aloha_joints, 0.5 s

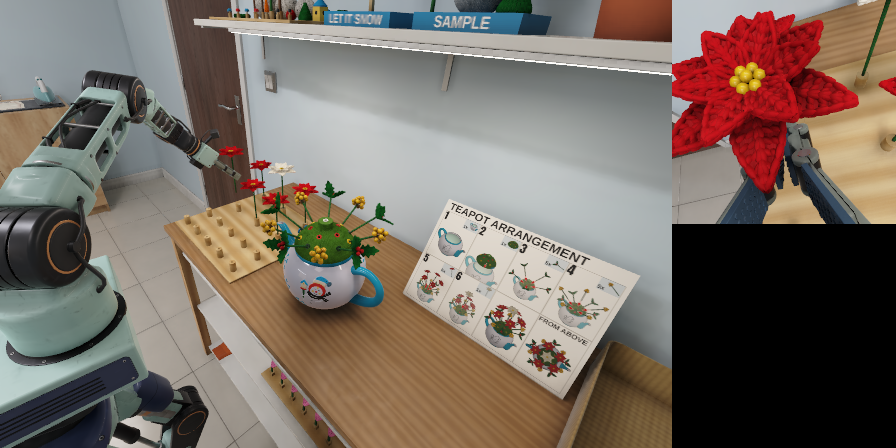R joints -57 65 9 57 -64 48 96, 539 593 166, 69 7 -72, 8 -100 -1, 2. Torso joints 387. Base. Camera 136 -513 666, 54 65 -53, 78 -62 4
[-0.993, 1.135, 0.156, 1.000, -1.113, 0.833, 1.668, 0.02, 0.387, 0.000, 0.000, 0.000]

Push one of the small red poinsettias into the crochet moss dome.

[-0.903, 1.018, 0.252, 1.081, -0.963, 0.915, 1.571, 0.00, 0.387, 0.000, 0.000, 0.000]
